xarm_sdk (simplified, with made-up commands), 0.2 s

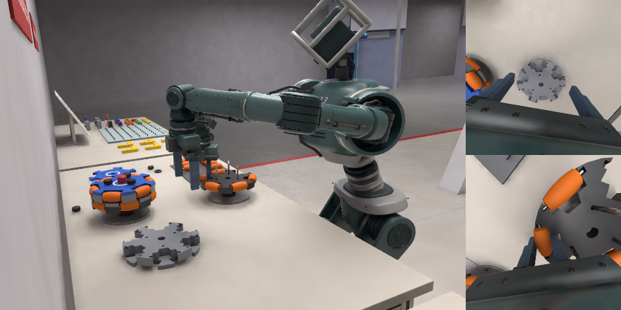R 469 -131 61, 0 0 -100, -97 25 0, 28. L 542 189 174, 1 -1 -100, -27 96 -1, 110. Base. Camera 587 1139 480, -17 -95 -26, -98 19 -4
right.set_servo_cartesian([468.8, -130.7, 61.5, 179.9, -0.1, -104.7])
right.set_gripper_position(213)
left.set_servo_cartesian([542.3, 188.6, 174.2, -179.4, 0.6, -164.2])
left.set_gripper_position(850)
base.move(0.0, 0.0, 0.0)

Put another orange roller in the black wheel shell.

right.set_servo_cartesian([468.8, -130.6, 61.5, 179.9, -0.3, -104.8])
right.set_gripper_position(329)
left.set_servo_cartesian([542.4, 188.5, 174.1, -179.4, 0.6, -164.2])
base.move(0.2, 0.1, 0.0)
